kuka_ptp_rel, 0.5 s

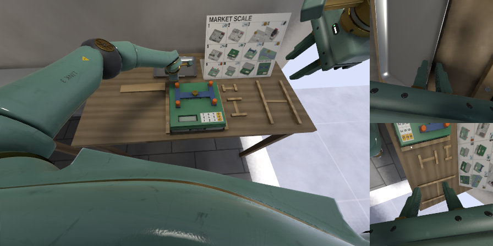R joints 128 54 -101 125 -116 100 -65, 436 -209 354, 34 3 -94, 91 26 34, 44. L joints 86 10 -124 46 -119 47 -33, 687 179 27, 50 11 -86, -84 -18 -51, 16. Torso joints 349. Base. Camera 124 11 565, 44 8 -90, 19 -98 0

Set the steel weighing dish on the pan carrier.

L: PTP_REL {A1 -1.62, A2 -1.30, A3 0.85, A4 -3.99, A5 1.66, A6 -0.70, A7 -2.83}
